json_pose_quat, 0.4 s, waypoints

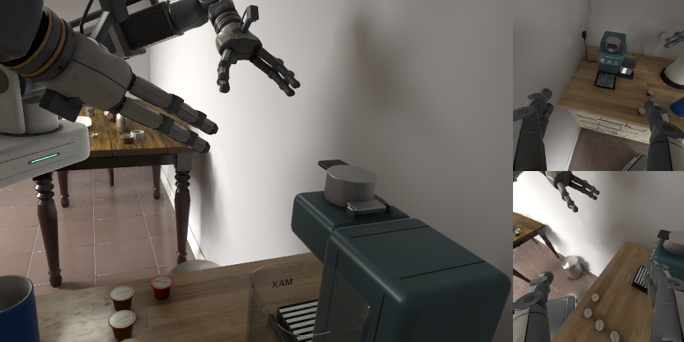R 654 -122 309, 8 84 -53, 99 -13 -6, 126, tips 0 -75 146, 12 74 147, -12 74 147. L 659 189 318, 65 -47 -60, -57 -82 2, 126, tips 0 75 145, 12 -74 147, -12 -74 147. Camera 945 -504 423, -35 87 -34, 92 40 7
{"right": {"position": [0.654, -0.122, 0.309], "rotation": [0.337, -0.669, -0.565, -0.346], "gripper": 0.126, "thumb": [0.000, -0.075, 0.146], "index": [0.012, 0.074, 0.147], "middle": [-0.012, 0.074, 0.147]}, "left": {"position": [0.659, 0.189, 0.318], "rotation": [0.142, 0.854, -0.262, 0.426], "gripper": 0.126, "thumb": [0.000, 0.075, 0.145], "index": [0.012, -0.074, 0.147], "middle": [-0.012, -0.074, 0.147]}}

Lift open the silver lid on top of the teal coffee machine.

{"right": {"position": [0.654, -0.122, 0.328], "rotation": [0.337, -0.669, -0.565, -0.347]}, "left": {"position": [0.658, 0.188, 0.337], "rotation": [0.142, 0.854, -0.263, 0.427]}}
